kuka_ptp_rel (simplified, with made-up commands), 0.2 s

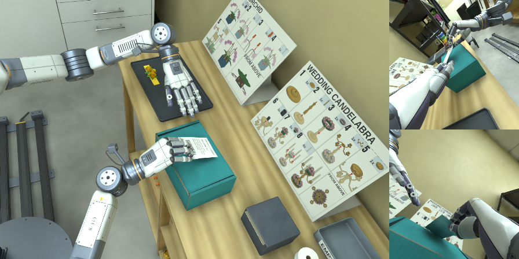R joints 48 17 -66 101 -47 -51 84, 644 66 968, 88 28 -37, 36 11 93, 0, tips 15 43 124, 20 54 125, 4 53 126, -12 50 121, -28 51 110. L joints 59 38 -24 69 88 -92 -53, 634 282 932, 6 -17 -98, -33 93 -18, 30, tips 55 -104 74, 26 -143 97, 4 -154 102, -17 -142 101, -40 -123 85. Torso joints 594. Base. Camera 513 -462 1718, 17 61 -77, 98 -13 11

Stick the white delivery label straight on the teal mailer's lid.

R: PTP_REL {A1 -1.60, A2 0.56, A3 -0.67, A4 0.17, A5 -2.44, A6 -0.05, A7 1.68}
R: GRIP(0.5)
L: PTP_REL {A1 -0.08, A2 0.01, A3 0.01, A4 0.03, A5 0.00, A6 0.05, A7 -0.03}
